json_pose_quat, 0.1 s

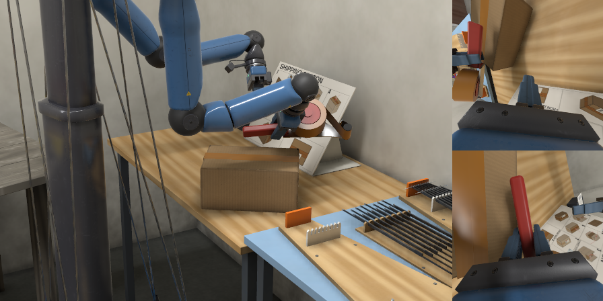R 403 -244 180, 24 63 -74, 47 59 65, 26. L 523 -75 189, -35 -46 -82, 50 65 -57, 0. Base. Camera -1087 -1502 821, 67 66 -34, 70 -71 0
{"right": {"position": [0.403, -0.244, 0.180], "rotation": [0.022, 0.274, 0.892, 0.359], "gripper": 0.026}, "left": {"position": [0.523, -0.075, 0.189], "rotation": [0.095, -0.305, -0.904, 0.286], "gripper": 0.000}, "base": [0.000, 0.000, 0.000]}

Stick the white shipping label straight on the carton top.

{"right": {"position": [0.411, -0.255, 0.182], "rotation": [0.032, 0.269, 0.898, 0.346], "gripper": 0.000}, "left": {"position": [0.522, -0.075, 0.190]}}
